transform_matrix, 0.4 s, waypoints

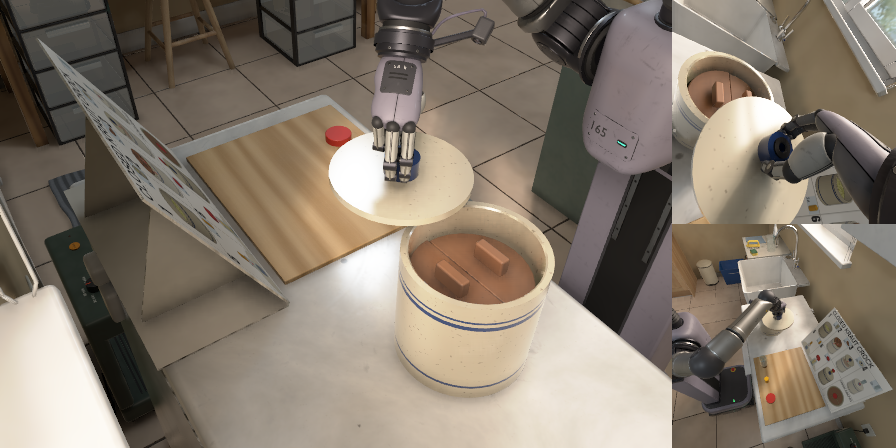R 514 2 227, 0 -1 -100, 69 72 -1, 35, tips 13 15 105, 20 62 105, 5 62 105, -9 35 47. Base. Camera 875 481 684, -36 -64 -68, -86 51 -2
matrix: -0.722 0.692 -0.002 0.514 0.692 0.722 -0.007 0.002 -0.004 -0.006 -1.000 0.227; gripper: 0.035; thumb: 0.013 0.015 0.105; index: 0.020 0.062 0.105; middle: 0.005 0.062 0.105; ring: -0.009 0.035 0.047
base: 0.000 0.000 0.000

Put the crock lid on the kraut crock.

matrix: -0.834 0.552 -0.001 0.494 0.552 0.834 -0.004 0.097 -0.001 -0.004 -1.000 0.229; gripper: 0.020; thumb: 0.014 0.035 0.100; index: 0.019 0.052 0.103; middle: 0.005 0.052 0.102
